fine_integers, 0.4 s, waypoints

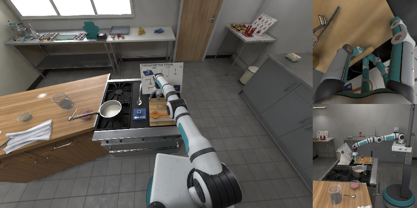R 756 278 56, 0 -3 -100, 100 9 0, 16, tips 0 -18 147, 89 -29 145, 9 12 146, -6 14 146, -72 -23 149. Base. Head 8 52. Camera 19 199 908, 61 8 -79, 14 -99 0
75631,27816,5597,21071,22986,-321,1634,0,-1804,14717,8862,-2895,14536,915,1245,14575,-640,1359,14604,-7202,-2309,14855,0,0,0,1390,9087

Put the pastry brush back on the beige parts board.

75606,27846,5631,21072,22982,-326,3543,0,-2820,14574,10524,-3415,13516,1646,2319,14550,-1679,2240,14582,-9923,-3250,13946,-1,17,-1,1363,9088
